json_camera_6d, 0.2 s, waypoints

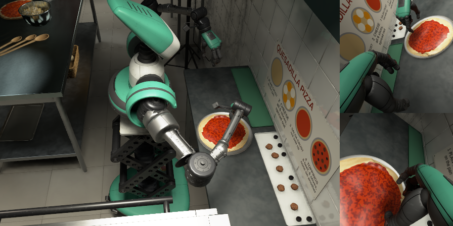R 289 39 1412, 0 69 72, 20 -71 68, 42, tips 15 8 118, 15 87 123, 6 44 74, -10 40 66, -22 39 60. L 196 -270 1513, 2 68 74, -66 -55 52, 62, tips 15 -8 124, 24 -85 125, 6 -86 125, -9 -40 66, -21 -39 59. Base. Camera 1162, -1 -68 -73
{"right": {"position": [0.289, 0.039, 1.412], "rotation": [-0.979, -0.145, 0.141, 0.202, -0.706, 0.679], "gripper": 0.042, "thumb": [0.015, 0.008, 0.118], "index": [0.015, 0.087, 0.123], "middle": [0.006, 0.044, 0.074], "ring": [-0.010, 0.040, 0.066], "little": [-0.022, 0.039, 0.060]}, "left": {"position": [0.196, -0.270, 1.513], "rotation": [-0.755, 0.491, -0.434, -0.655, -0.550, 0.518], "gripper": 0.062, "thumb": [0.015, -0.008, 0.124], "index": [0.024, -0.085, 0.125], "middle": [0.006, -0.086, 0.125], "ring": [-0.009, -0.040, 0.066], "little": [-0.021, -0.039, 0.059]}, "base": [0.000, 0.000, 0.000]}

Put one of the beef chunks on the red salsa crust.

{"right": {"position": [0.315, 0.078, 1.387], "rotation": [-0.890, -0.332, 0.313, 0.456, -0.642, 0.616], "gripper": 0.028, "thumb": [0.016, 0.018, 0.106], "index": [0.016, 0.077, 0.107], "middle": [0.006, 0.044, 0.075], "ring": [-0.010, 0.040, 0.067], "little": [-0.021, 0.039, 0.060]}, "left": {"position": [0.196, -0.270, 1.513], "rotation": [-0.755, 0.491, -0.434, -0.655, -0.550, 0.518], "gripper": 0.062, "thumb": [0.015, -0.008, 0.124], "index": [0.024, -0.086, 0.125], "middle": [0.006, -0.086, 0.125], "ring": [-0.010, -0.040, 0.065], "little": [-0.020, -0.039, 0.059]}, "base": [0.000, 0.000, 0.000]}
